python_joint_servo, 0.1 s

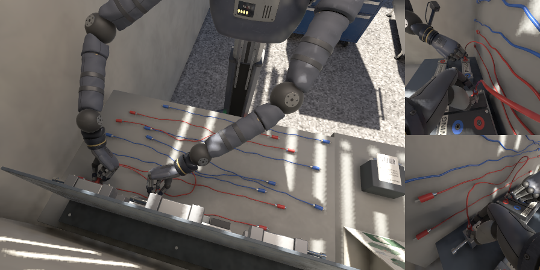R joints 41 54 -59 73 74 -36 -110, 630 -412 80, 74 -35 -58, -5 83 -56, 1, tips 15 36 124, 16 59 126, 7 45 63, -10 43 56, -22 42 51. L joints 49 -11 -80 38 23 -3 -30, 632 -207 68, 78 -15 -61, 7 99 -15, 1, tips 15 -36 124, 16 -59 125, 7 -45 63, -10 -43 56, -22 -42 51. Torso joints 864. Base. Camera 780 11 848, -46 -13 -88, -24 97 -1
right.servo_j([0.717, 0.940, -1.032, 1.271, 1.288, -0.624, -1.925])
right.gripper.move(0.001)
right.move_thumb(0.015, 0.036, 0.124)
right.move_index(0.016, 0.059, 0.126)
right.move_middle(0.007, 0.045, 0.063)
right.move_ring(-0.010, 0.043, 0.056)
right.move_little(-0.022, 0.042, 0.051)
left.servo_j([0.849, -0.188, -1.394, 0.662, 0.407, -0.051, -0.532])
left.gripper.move(0.001)
left.move_thumb(0.015, -0.036, 0.124)
left.move_index(0.016, -0.059, 0.125)
left.move_middle(0.007, -0.045, 0.063)
left.move_ring(-0.010, -0.043, 0.056)
left.move_little(-0.022, -0.042, 0.051)
torso.move(0.864)
base.move(0.000, 0.000, 0.000)

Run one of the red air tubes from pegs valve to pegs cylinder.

right.servo_j([0.730, 0.920, -1.031, 1.240, 1.299, -0.631, -1.947])
right.gripper.move(0.000)
right.move_thumb(0.016, 0.050, 0.119)
right.move_index(0.018, 0.044, 0.121)
right.move_ring(-0.011, 0.043, 0.056)
right.move_little(-0.022, 0.042, 0.052)
left.servo_j([0.892, -0.211, -1.484, 0.597, 0.465, -0.002, -0.490])
left.gripper.move(0.000)
left.move_thumb(0.017, -0.048, 0.120)
left.move_index(0.018, -0.047, 0.121)
left.move_little(-0.021, -0.042, 0.051)
